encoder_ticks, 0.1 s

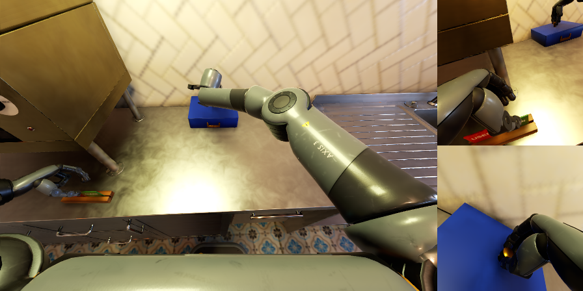R joints 92 9 -108 39 72 -47 78, 794 28 1004, 11 0 -99, 98 -16 11, 14, tips 17 31 123, 25 63 125, 6 60 124, -13 56 121. L joints 69 143 -123 122 -10 29 111, 320 455 1012, 3 -41 -91, -100 -6 0, 30, tips 17 -23 124, 26 -70 124, 6 -70 124, -13 -40 67. Torso joints 718. Base. Head 0 52. Camera 126 0 1466, 62 0 -78, 0 -100 0
3093,2147,818,2496,2871,1509,2936,14,17,31,123,25,63,125,6,60,124,-13,56,121,2829,3672,650,3433,1935,2382,3313,30,17,-23,124,26,-70,124,6,-70,124,-13,-40,67,718,0,0,2048,2047,2634

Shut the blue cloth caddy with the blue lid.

3089,2139,819,2481,2876,1510,2927,2,16,30,123,25,63,125,6,60,124,-13,56,121,2835,3647,633,3412,1955,2394,3274,30,17,-23,123,25,-70,124,6,-70,124,-13,-40,67,718,0,0,2048,2047,2634
